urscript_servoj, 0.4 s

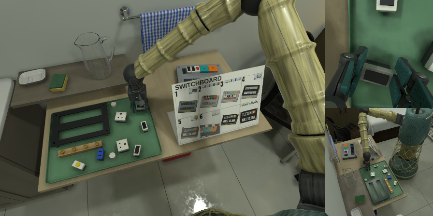R joints 128 34 24 101 -59 -48 -91, 750 -309 48, -1 0 -100, 80 60 0, 46. Torso joints 562. Base. Camera 367 64 800, 31 -47 -82, -83 -55 0
servoj([2.2253, 0.5965, 0.4150, 1.7696, -1.0228, -0.8332, -1.5850])
rq_move(151)
set_torso([0.562])
set_base([0.000, 0.000, 0.0000])

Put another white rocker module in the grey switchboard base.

servoj([2.2811, 0.6276, 0.3983, 1.7796, -1.0069, -0.8687, -1.5462])
rq_move(178)
set_torso([0.561])
